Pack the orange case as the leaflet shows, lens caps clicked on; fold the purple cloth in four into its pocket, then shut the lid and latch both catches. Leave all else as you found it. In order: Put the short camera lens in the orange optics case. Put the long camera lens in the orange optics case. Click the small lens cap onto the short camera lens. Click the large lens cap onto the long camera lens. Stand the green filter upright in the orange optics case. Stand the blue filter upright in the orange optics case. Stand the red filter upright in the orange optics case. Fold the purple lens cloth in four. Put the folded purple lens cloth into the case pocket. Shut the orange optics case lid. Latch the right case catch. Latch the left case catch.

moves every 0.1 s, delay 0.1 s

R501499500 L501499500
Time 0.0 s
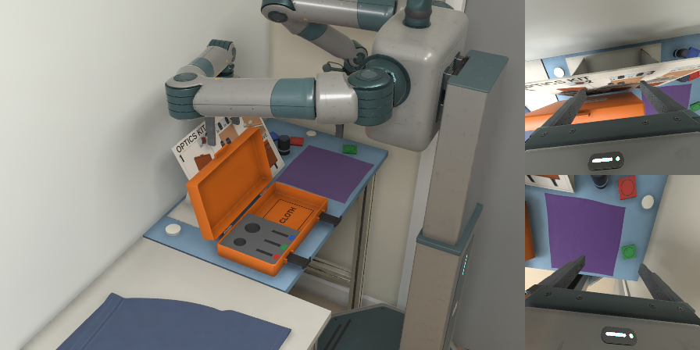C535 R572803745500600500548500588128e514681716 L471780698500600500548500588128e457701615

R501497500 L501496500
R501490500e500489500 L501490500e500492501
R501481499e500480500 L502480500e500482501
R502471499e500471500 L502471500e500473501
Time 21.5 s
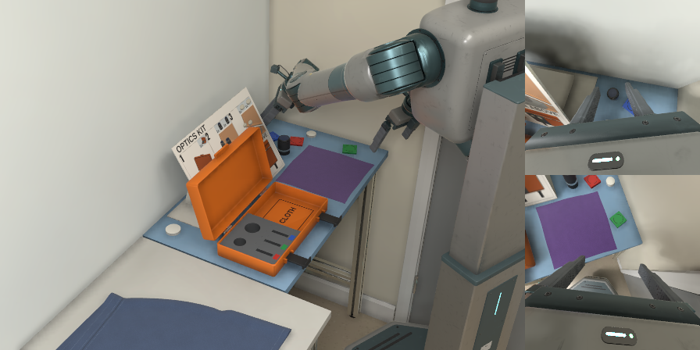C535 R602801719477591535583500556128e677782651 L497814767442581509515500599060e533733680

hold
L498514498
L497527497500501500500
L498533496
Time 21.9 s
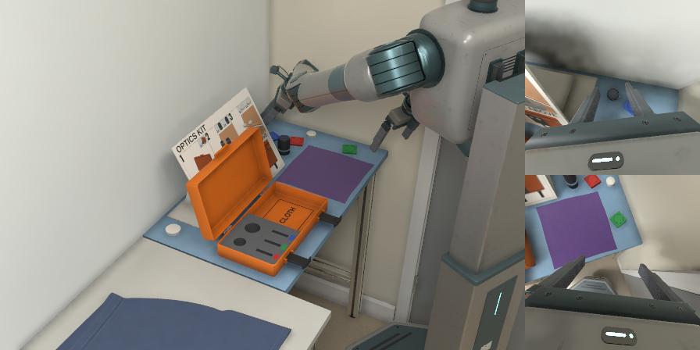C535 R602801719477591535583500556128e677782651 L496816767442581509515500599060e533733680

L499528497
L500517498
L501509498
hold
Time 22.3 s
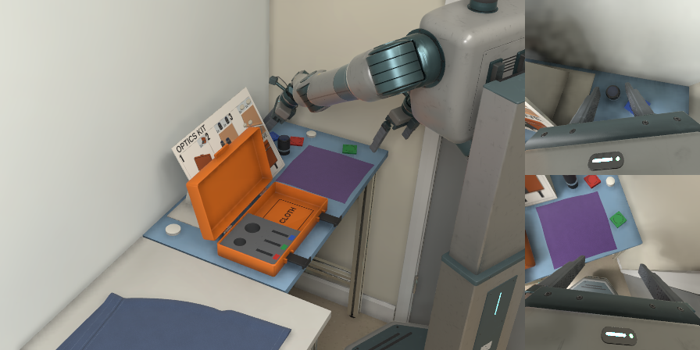C535 R602801719477591535583500556128e677782651 L495824767442581509516500599060e540734683

L501500498501500500460
L500499498501500500460
L500498498500500500460
L500498498500500500490
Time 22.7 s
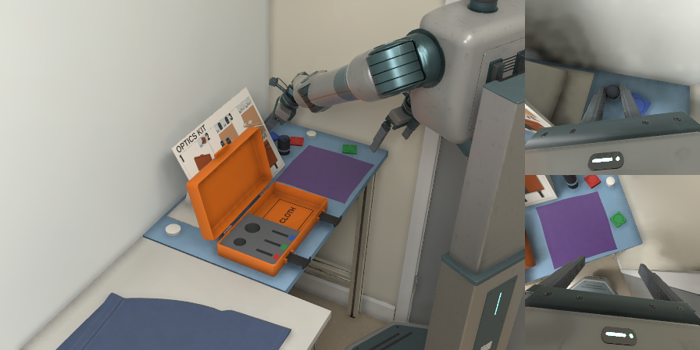C535 R602801719477591535583500556128e677782651 L496825767442581510516499599033e541735683

L500495498500500500490
L501480499500500500490
L501461499e467495488
L506448497500503500500e455495480
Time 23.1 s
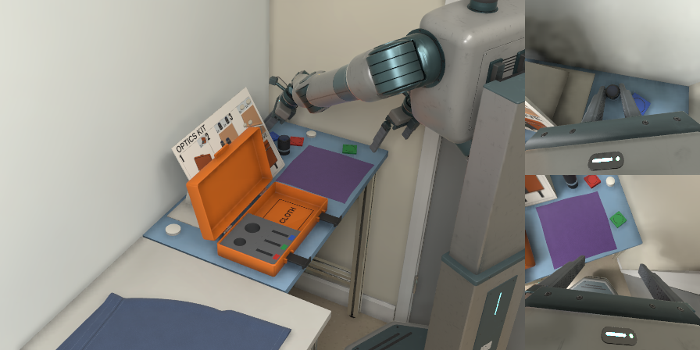C535 R602801719477591535583500556128e677782651 L496823767442581510516500599032e540735682

L513444492500507500500e451496475
L524448487500511500500e455499471
L539457480500514500500e462504470
L552468474500515500500
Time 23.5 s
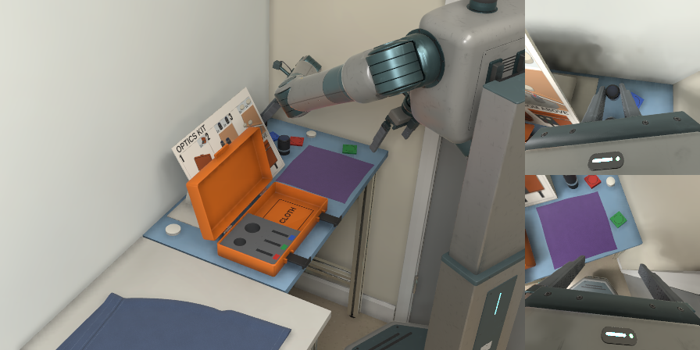C535 R602801719477591535583500556128e677782651 L500807765443581515524499597032e525734674

L562480469499515500500
L566489465499515500500
L566495461499515500500e492517476
L560497455500516500500e489517472
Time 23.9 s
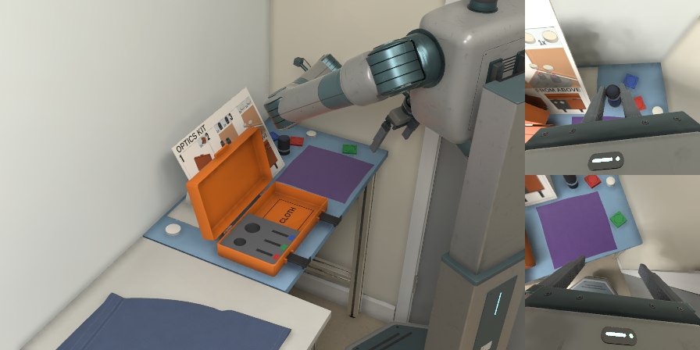C535 R602801719477591535583500556128e677782651 L518800756446581524539499592032e517738665

L549499446500517500500e482515465
L535500438499518500500e474512456
L517501431499518500500e465507446
L501501428499517500500e458501439
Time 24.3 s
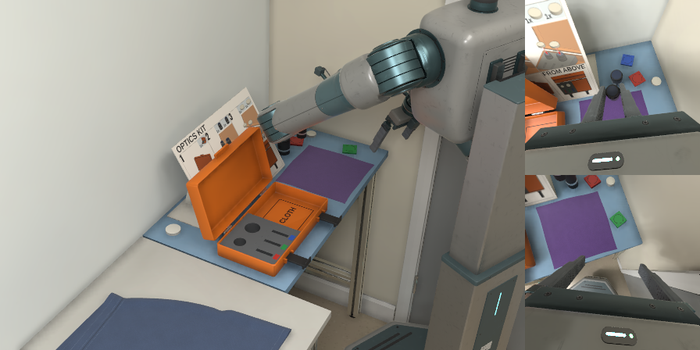C535 R602801719477591535583500556128e677782652 L532800740451581533555499583032e512743655

L487502428499516500500e454494432
L477501430500515500500e453488428
L472502431499514500500e454481424
L469501432500514500500e456476421
